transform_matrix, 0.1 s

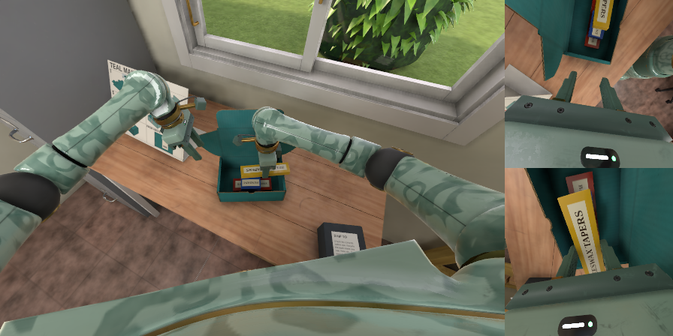R 461 -117 118, -1 0 -100, 100 -8 -1, 41. L 501 85 218, -8 -30 -95, -99 15 3, 44. Base. Head -10 56. Camera 109 -12 672, 55 -10 -83, -17 -98 0
right matrix: 0.084 0.996 -0.012 0.461 0.996 -0.084 0.000 -0.117 -0.001 -0.012 -1.000 0.118; gripper: 0.041
left matrix: -0.138 -0.987 -0.077 0.501 -0.942 0.155 -0.298 0.085 0.307 0.031 -0.951 0.218; gripper: 0.044
base: 0.000 0.000 0.000
head: -0.176 0.983

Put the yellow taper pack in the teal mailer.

right matrix: 0.153 0.988 -0.002 0.467 0.988 -0.153 0.007 -0.077 0.007 -0.004 -1.000 0.119; gripper: 0.039
left matrix: -0.137 -0.988 -0.078 0.500 -0.941 0.154 -0.300 0.085 0.309 0.032 -0.951 0.218
